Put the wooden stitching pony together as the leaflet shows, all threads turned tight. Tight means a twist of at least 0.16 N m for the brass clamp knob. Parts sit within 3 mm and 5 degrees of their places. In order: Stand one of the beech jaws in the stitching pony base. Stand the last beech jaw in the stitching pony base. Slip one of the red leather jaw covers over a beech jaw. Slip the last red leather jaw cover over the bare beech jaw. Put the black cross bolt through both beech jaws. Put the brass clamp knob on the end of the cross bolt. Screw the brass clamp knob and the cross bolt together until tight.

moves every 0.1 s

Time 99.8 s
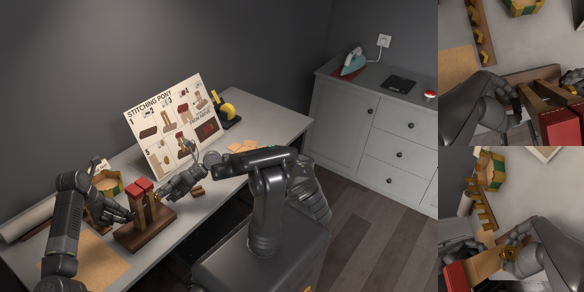C538 R450726463436500423452578541023t515526624i524563625m507566626r490543556l478542551e571713483 L429725439583556496552421466023t515474624i525435626m506438625r490457556l478458551e409702357

L504499503t500501500i500499500m500499500
L503500502501500499500t500501500i500499500m500498500
L501499500501498498500t500501500i500498500m500498500
L500500497502494495500t500502500i500498500m500497500
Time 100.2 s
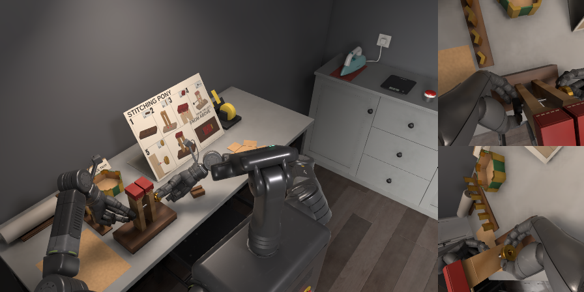C538 R450726463436500423452578541023t515526624i524563625m508566626r490543556l478542551e571713483 L430725441583555497551421466027t515476625i525432626m506436626r490457556l478458551e410703358

L499500496503490491500t500506500i500494500m500491500r500501502l500501501e497508485
L499501495503487488500t500509500i500491500m500488500r500502504l500502504
L498501495503485486500t500506500r500503505l501503504
L499502495504485486500t500502500i499496500r500501506l501501505
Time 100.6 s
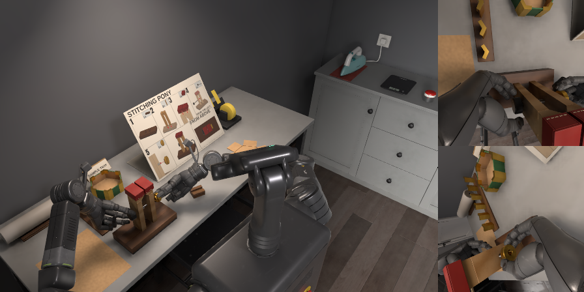C538 R450726463436500423452578541023t515526624i524563625m508566626r490543556l478542551e572713483 L430725440589544511545416470043t515483625i525425626m506426626r490458559l478460553e409707351

L499501496504485487500
L500501496503484487500r500499503l500500503
Rt503523493m498487495 L501501496502484487500r500500502
L501501496502484488500l500500502
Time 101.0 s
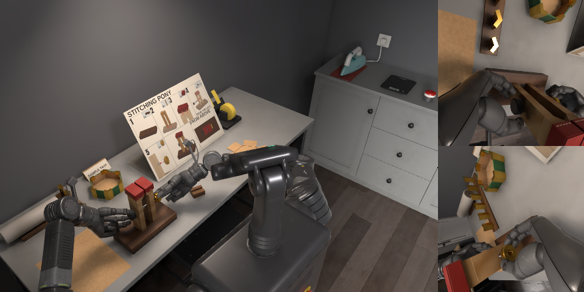C538 R450726463436500423452578541023t515526624i524563625m507566626r490543556l478542551e571713483 L429725440591524535534409476045t515483625i524423626m506423626r490459564l478461558e409715342

L501501496501483489500r500501501
L501501496501483489500r500501501
L502501496500483489500
L502500496499483489500
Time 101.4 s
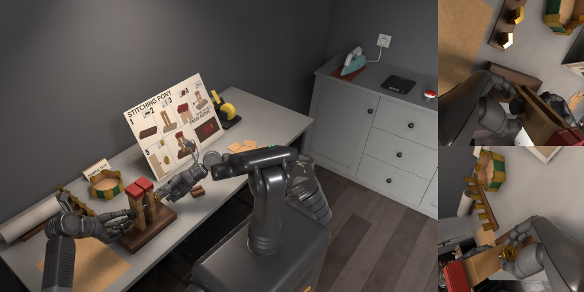C538 R450726463436500423452578541023t515526624i524563625m506566626r490543556l478542551e571713483 L429725439582510556524405481045t515483625i524423626m506423626r490460566l478461560e411720333

L503501496499482490500
L502501496499483491500
L503500497496484488500t500496500i500504500m500504500
L502499498485490479500t500495499i500504499m500503499
